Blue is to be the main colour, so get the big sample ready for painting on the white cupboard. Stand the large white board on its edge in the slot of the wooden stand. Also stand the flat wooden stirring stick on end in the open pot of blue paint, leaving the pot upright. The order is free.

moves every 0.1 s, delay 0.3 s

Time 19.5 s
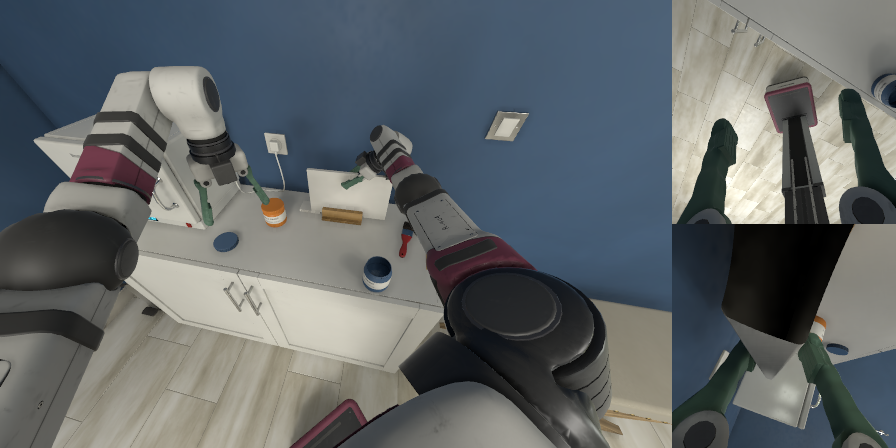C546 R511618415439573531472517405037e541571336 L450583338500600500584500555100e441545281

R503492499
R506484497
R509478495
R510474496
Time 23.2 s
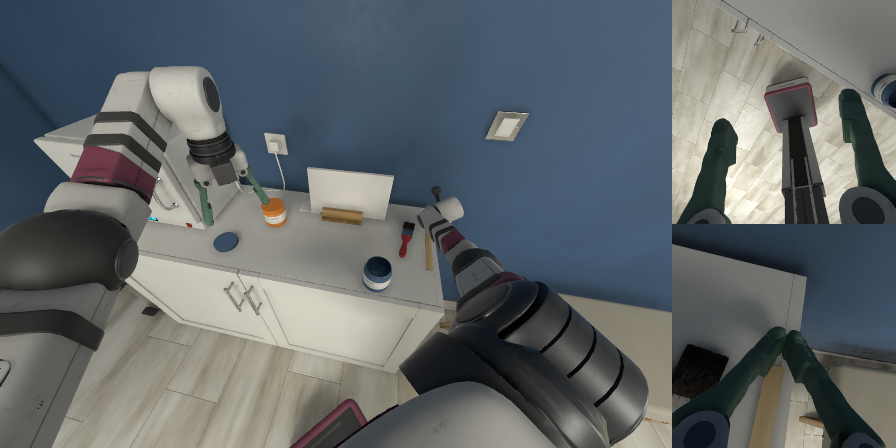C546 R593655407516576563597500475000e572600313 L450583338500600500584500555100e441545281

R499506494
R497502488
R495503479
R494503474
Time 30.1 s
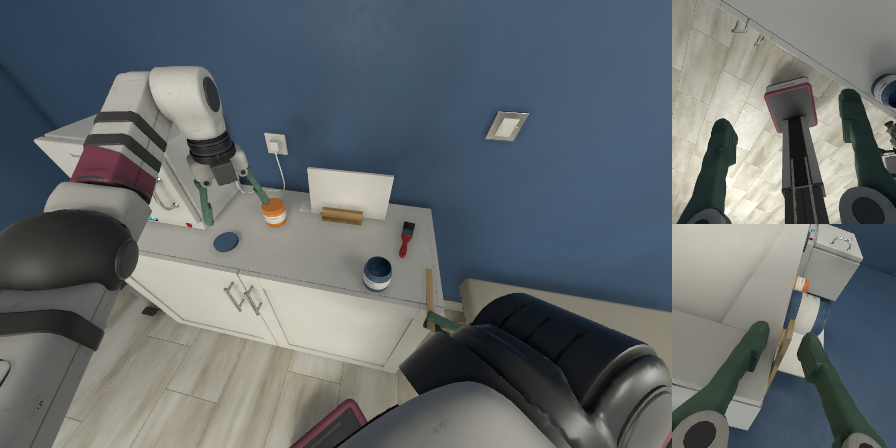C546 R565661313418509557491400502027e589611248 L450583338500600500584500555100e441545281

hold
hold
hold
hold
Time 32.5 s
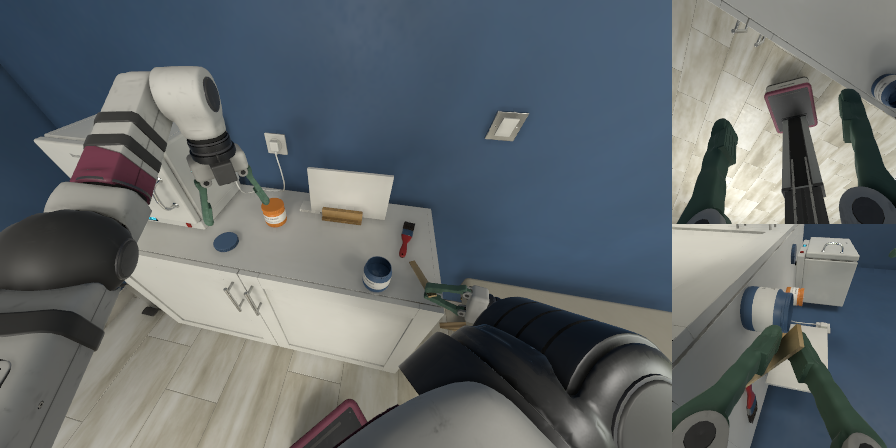C546 R560638324412520542492405529007e607590252 L450583338500600500584500555100e441545281

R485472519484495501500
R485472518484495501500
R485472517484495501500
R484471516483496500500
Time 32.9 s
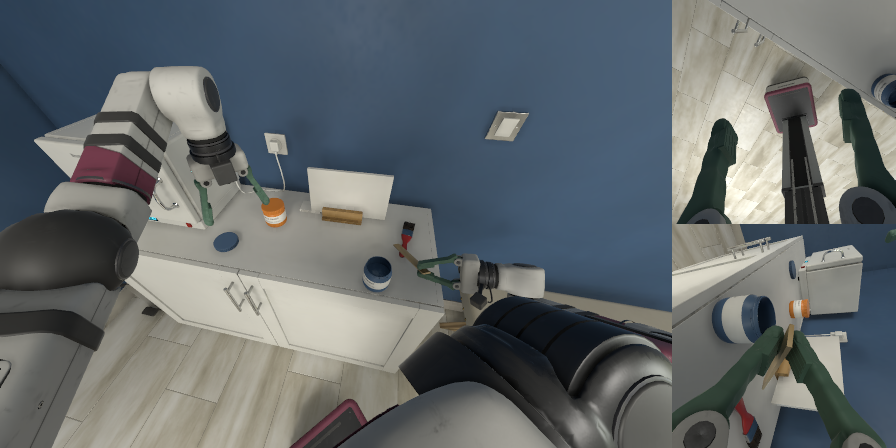C546 R554626333408527528490414551003e612579266 L450583338500600500584500555100e441545281

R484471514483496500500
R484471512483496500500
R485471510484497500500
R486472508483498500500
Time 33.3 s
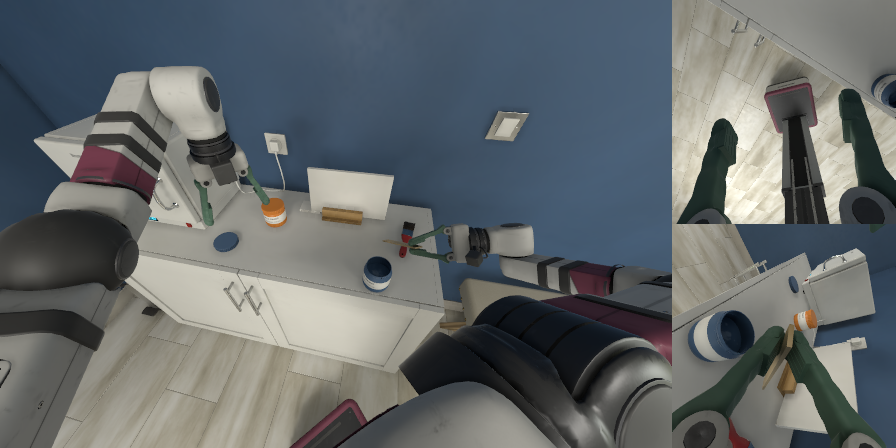C546 R547613340406532513486430570002e613568281 L450583338500600500584500555100e441545281

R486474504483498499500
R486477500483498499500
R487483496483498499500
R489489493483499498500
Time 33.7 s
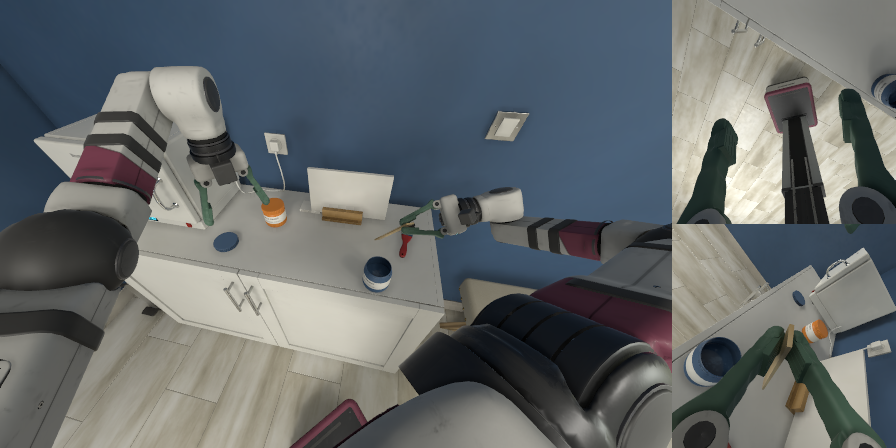C546 R540600345406535499481451585002e610559291 L450583338500600500584500555100e441545281

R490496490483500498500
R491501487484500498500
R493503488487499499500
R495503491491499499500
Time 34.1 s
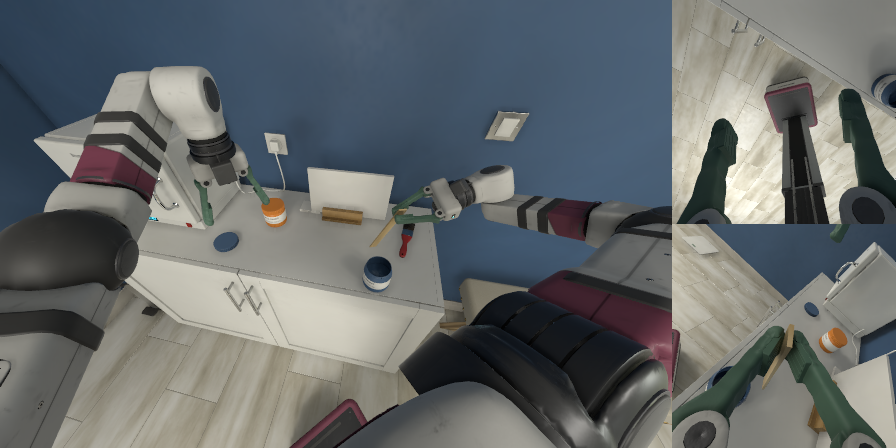C546 R535593344407536488478475594002e607558296 L451583338500600500584500555100e441545281

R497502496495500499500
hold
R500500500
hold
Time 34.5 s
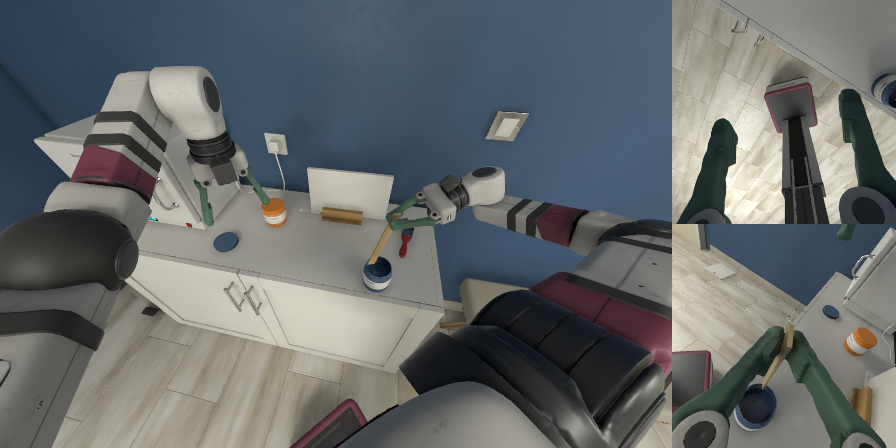C546 R531594339408534480477494597002e607564296 L450583338500600500584500555100e441545281

R501501500
R504505499501500497500
R506510498502501493500
R504518497503501492500
R502524495503500493500
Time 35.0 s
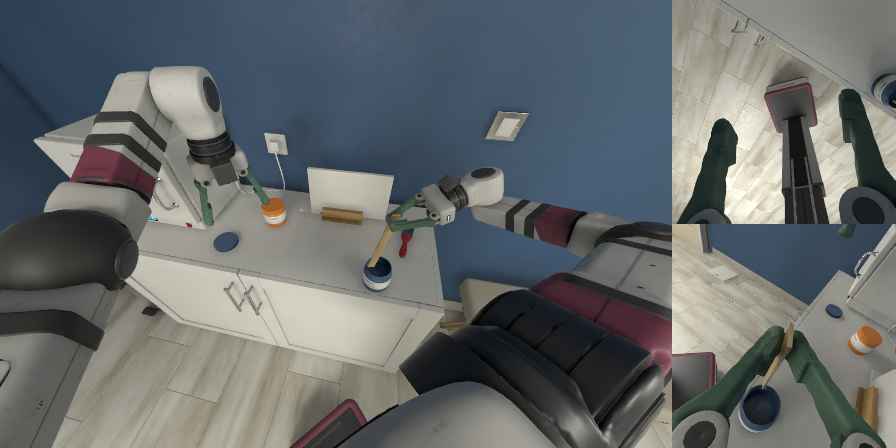C546 R531594339408534480477496597002e607565296 L450583338500600500584500555100e441545281

R500526494502500494500
R500525495501500495500
R500521496
R500518496500500498500
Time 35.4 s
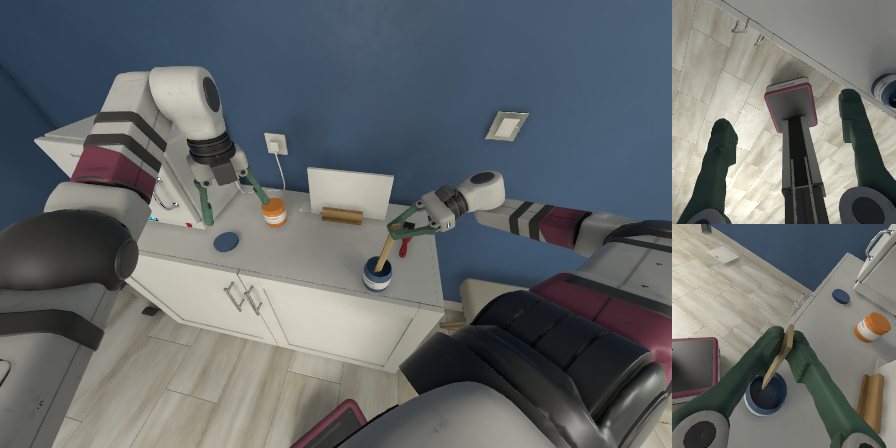C546 R533602338412544482477495597002e608564295 L450583338500600500584500555100e441545281

R499516495
R499515496
R500511497501500499500
R500507497
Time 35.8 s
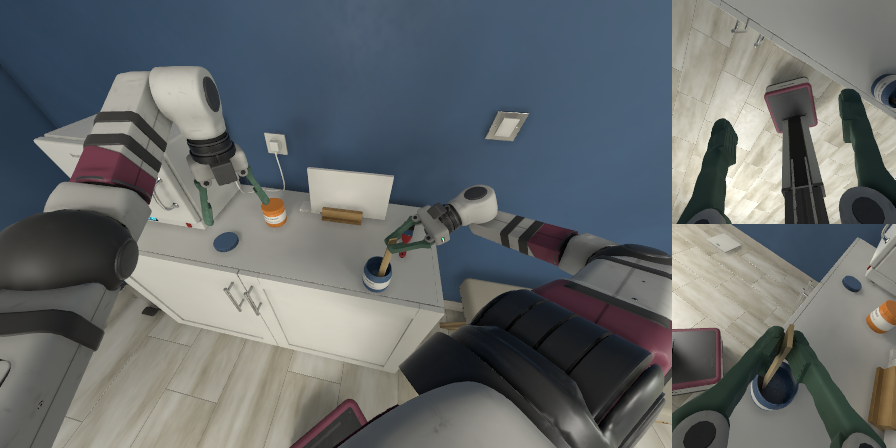C546 R533611336414548482477495597002e607574292 L450583338500600500584500555100e441545281

R501505497
R501503497
R500503498
R500503499
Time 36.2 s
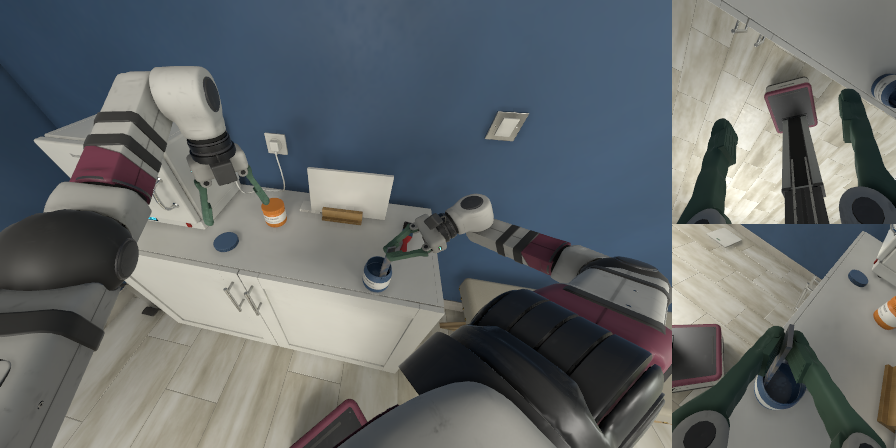C546 R533617334415549483477495597002e606578291 L450583338500600500584500555100e441545281

R500502499
hold
hold
hold
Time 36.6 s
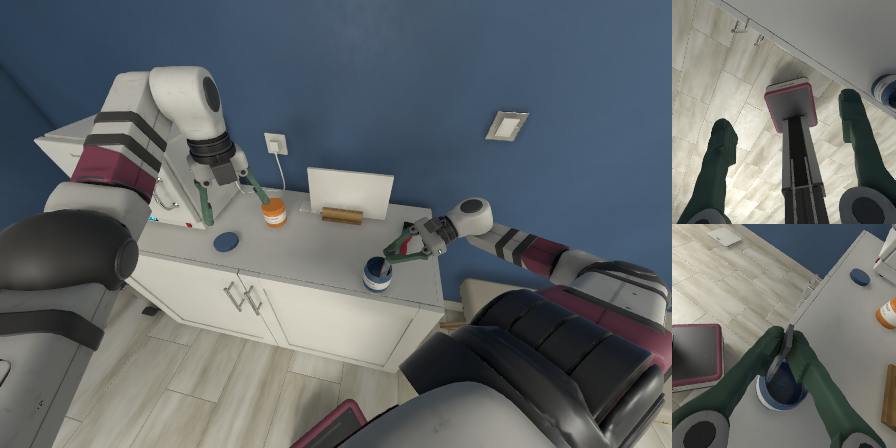C546 R533618333415549483477495597002e606580290 L450583338500600500584500555100e441545281

hold
hold
hold
R501501500499500500529
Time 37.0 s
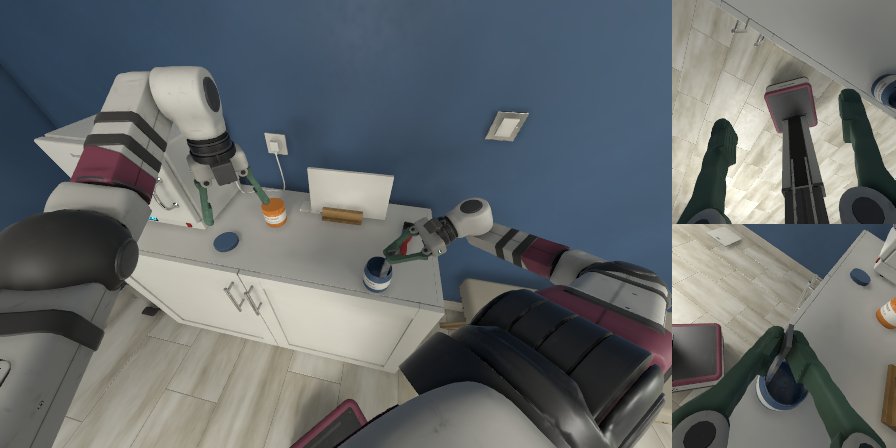C546 R533618333415550483477494597002e606580290 L450583338500600500584500555100e441545281

hold
R500501500
hold
hold
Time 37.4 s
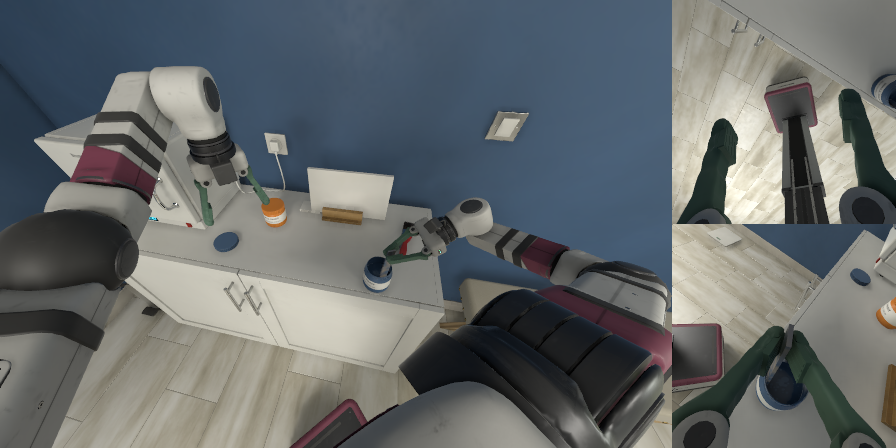C546 R533618333415549483477495597002e606580290 L450583338500600500584500555100e441545281

hold
hold
hold
hold
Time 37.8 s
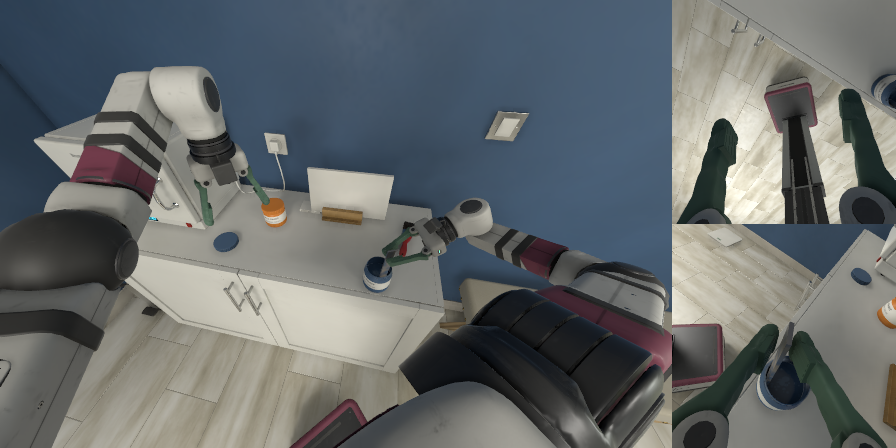C546 R533618333415549482477495597017e606580290 L450583338500600500584500555100e441545281

hold
R505497501
R513491502
R519487503
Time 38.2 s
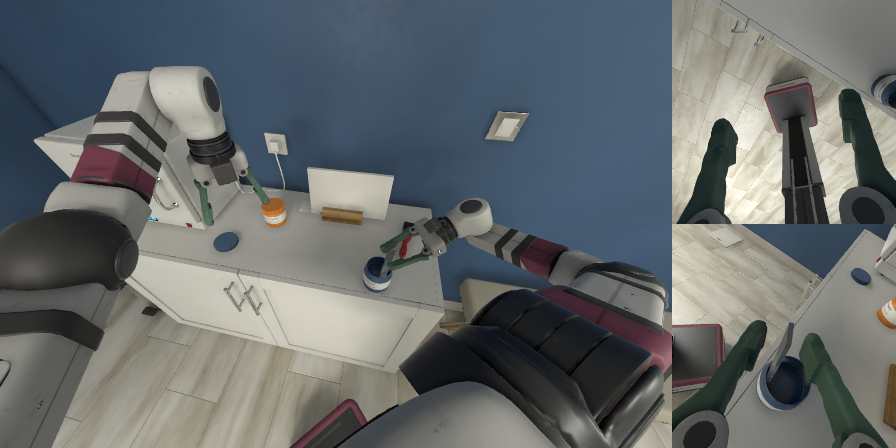C546 R533618333415549482477495597035e606580290 L450583338500600500584500555100e441545281

R522485504
R526483505
R529482505
R528483505
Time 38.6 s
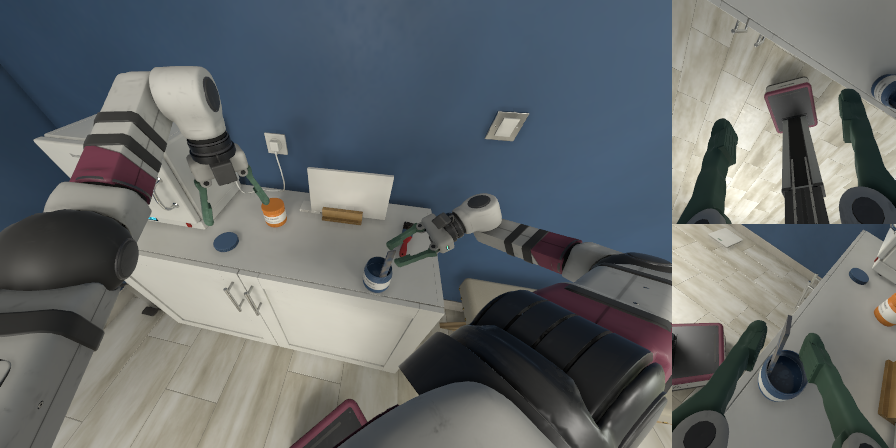C546 R538615334415550482477495597035e608573290 L450583338500600500584500555100e441545281

R522486504
R514491503
hold
R501499500
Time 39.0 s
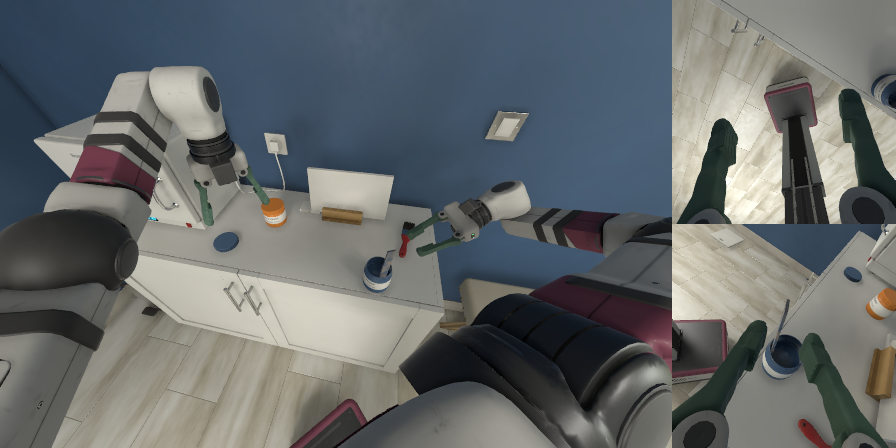C546 R550607337415550483477495597035e609556292 L450583338500600500584500555100e441545281

hold
hold
hold
hold
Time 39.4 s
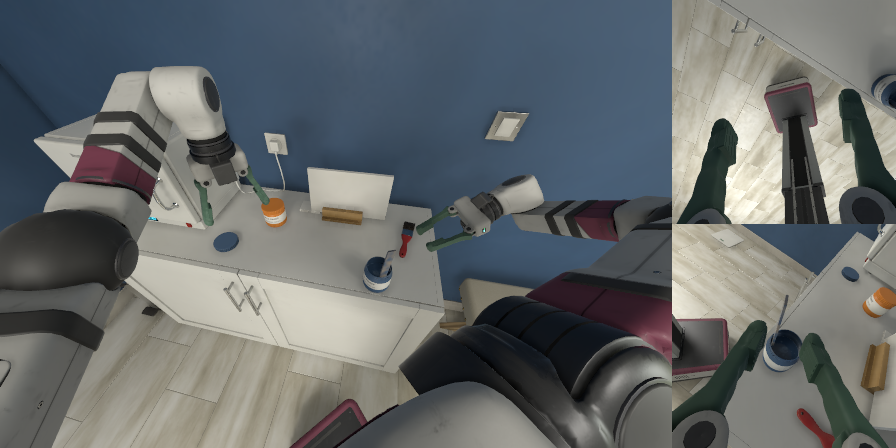C546 R554605338415549483477495597035e609551293 L450583338500600500584500555100e441545281

hold
hold
hold
hold
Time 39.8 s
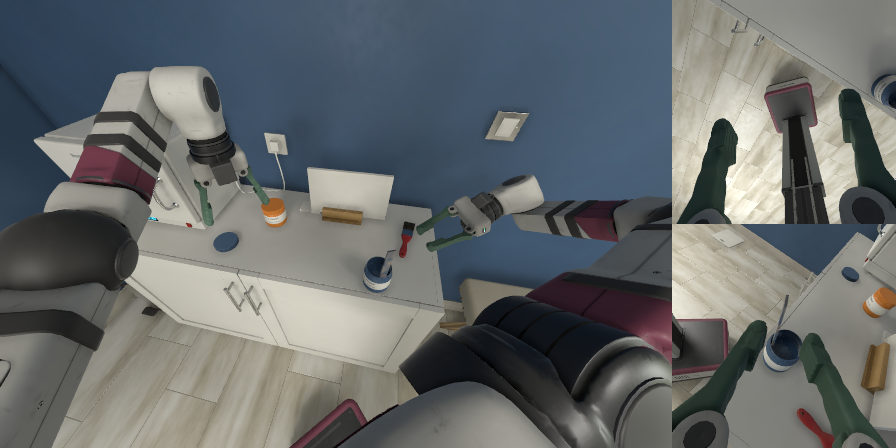C546 R554605338415549482477495597035e609551293 L450583338500600500584500555100e441545281

hold
hold
hold
hold
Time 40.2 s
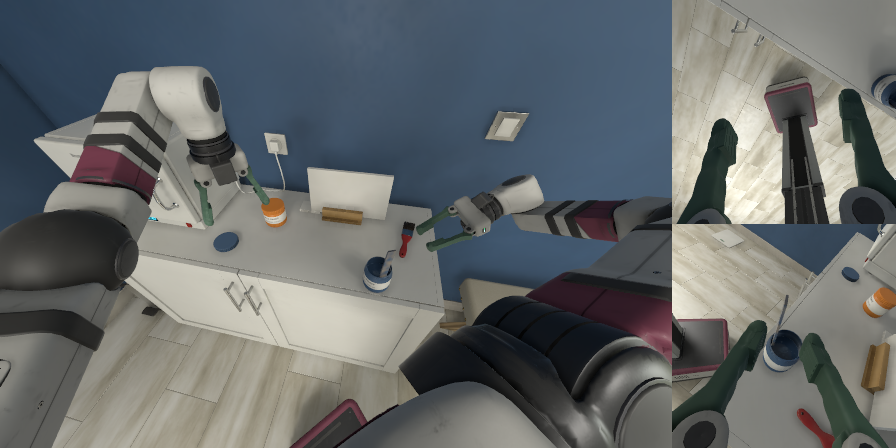C546 R554605338415549482477495597035e609551293 L450583338500600500584500555100e441545281

hold
hold
hold
hold
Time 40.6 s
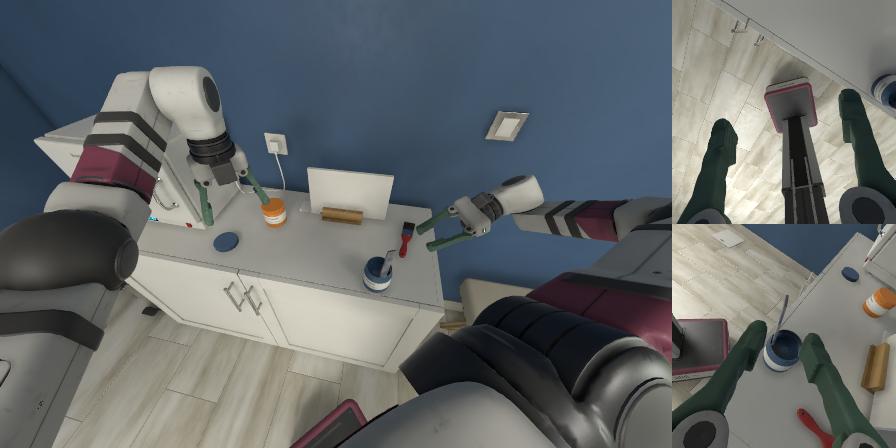C546 R554605338415549482477495597035e609551293 L450583338500600500584500555100e441545281

done
